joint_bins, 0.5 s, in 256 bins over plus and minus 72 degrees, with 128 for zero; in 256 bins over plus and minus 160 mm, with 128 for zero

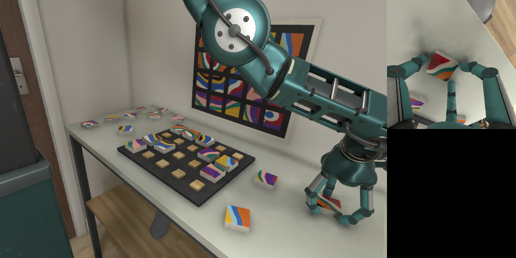R joints 60 32 40 43 -66 90, 370 -373 860, 0 0 -100, -97 -23 0, 65, tips 0 -64 153, 25 15 153, -26 15 152. Torso joints 842. Base. Camera -110 -359 1194, 70 59 -41, 66 -75 6

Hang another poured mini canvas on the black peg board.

128 128 128 128 128 128 58 128 137 128 122 125 128 134 124 129 128 128 128 128
